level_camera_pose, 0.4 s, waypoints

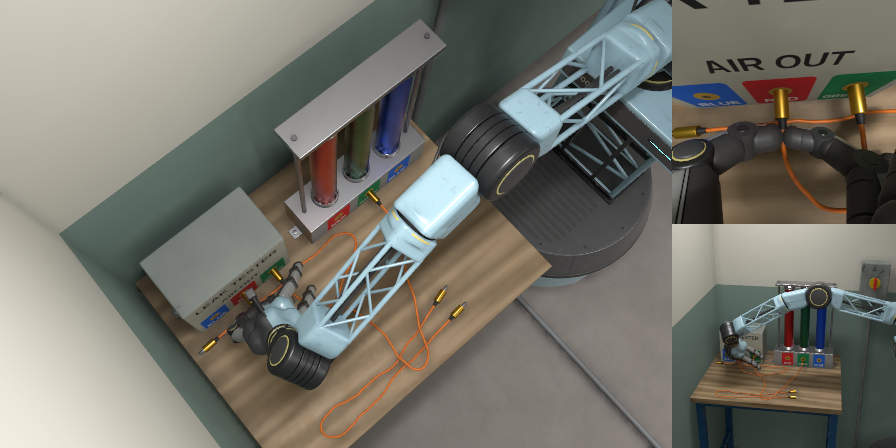R -163 1403 244, -36 81 46, 83 5 56, 0, tips 0 -13 158, 30 115 165, 0 9 160, -30 115 165. Base. Camera 1448, 0 96 29, 100 0 0
R459851311464581546583505556000t500500500i500500500m500500500r500500500 B500500500

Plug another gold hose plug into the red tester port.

R460850309463581546582505557000t500504498i500502499m500495497r500502499
